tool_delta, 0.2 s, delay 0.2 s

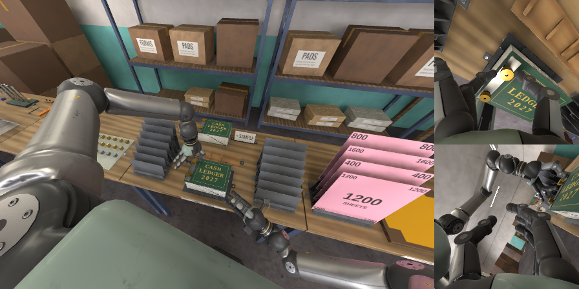R 57 558 213, -76 -41 50, -12 85 51, 32, tips 0 -27 146, 23 9 146, 0 23 147, -23 23 147. L -122 638 451, 0 100 0, 95 0 32, 34, tips 0 27 145, 23 -101 131, 0 -25 146, -23 -103 129. Base. Camera 750, 0 75 66, 100 0 0

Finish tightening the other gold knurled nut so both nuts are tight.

R500500500500500500499t500500500i500500500m500500500r500501500 L501500499500500505490t500494500i500498498m500506500r500500500 B500500500
